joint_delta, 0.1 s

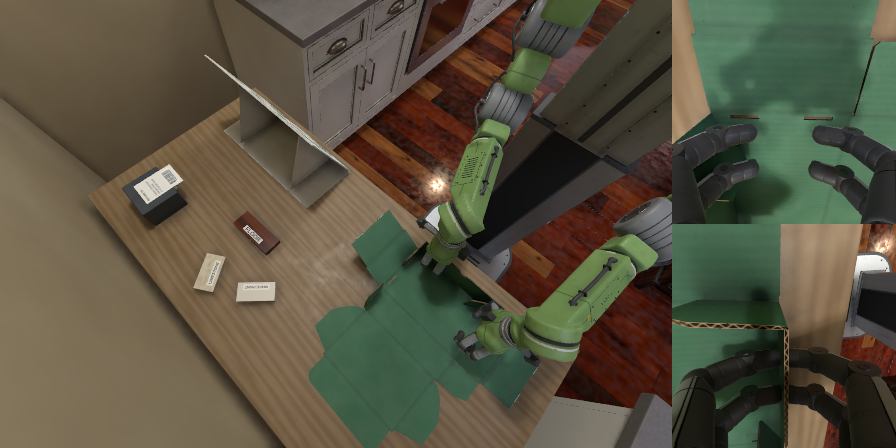R joints -16 -23 43 74 49 -118 -121, 381 -70 837, -8 14 -99, -100 3 8, 0, tips 18 -8 130, 18 6 130, -18 6 130, -18 -9 130. L joints -10 -8 39 62 44 -112 -136, 473 97 835, -1 -14 -99, 100 -5 0, 46, tips 18 31 130, 18 -31 131, -18 -30 131, -18 31 130. Torso joints 814. Base. Camera 767 -116 1625, -31 -27 -91, -69 73 2

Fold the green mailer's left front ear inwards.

R500504498495501498498500t500517486i500474479m500475479r500526480 L481486505509499505517501t500500500i500500500m500499500r500500500
